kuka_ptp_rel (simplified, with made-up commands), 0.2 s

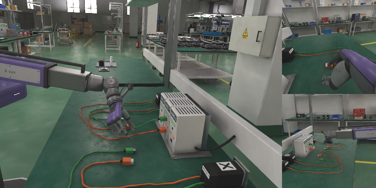R joints -12 83 144 -52 -67 136, 786 5 86, 65 -5 -76, -9 -100 -1, 17, tips 15 23 122, 15 72 123, 6 37 87, -8 31 78, -18 32 71. Torso joints 611. Base. Camera 996 -693 499, -23 92 -32, 97 25 4

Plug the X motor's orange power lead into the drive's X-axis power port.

PTP_REL {A1 2.68, A2 -2.05, A3 -21.1, A4 -2.07, A5 3.50, A6 2.63}
GRIP(17.0)
